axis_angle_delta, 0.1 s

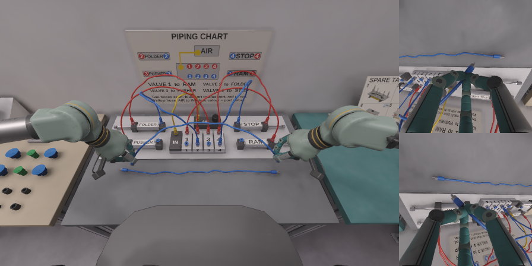R 421 -272 172, 27 29 -92, 28 89 37, 0, tips 0 -4 142, 8 0 147, -7 1 148. L 411 235 168, 19 -20 -96, -39 88 -26, 2, tips 0 8 145, 10 -3 147, -8 -2 147. Base. Head 0 50. Camera 102 0 671, 64 0 -77, 0 -100 0

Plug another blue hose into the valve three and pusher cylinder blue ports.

right position: 0.0 4.1 0.0; rotation: 0.92 -0.31 -0.24 12.5; gripper: 4.0; thumb: 0.0 1.9 -1.3; index: -3.7 -1.7 -3.5; middle: 3.7 -1.8 -3.6
left position: 0.2 0.7 0.1; rotation: -0.90 -0.35 0.25 11.1; gripper: 0.0; thumb: 0.0 -0.3 -0.2; index: -1.0 0.3 -0.5; middle: 1.0 0.4 -0.5
base: 0.0 0.0 0.0
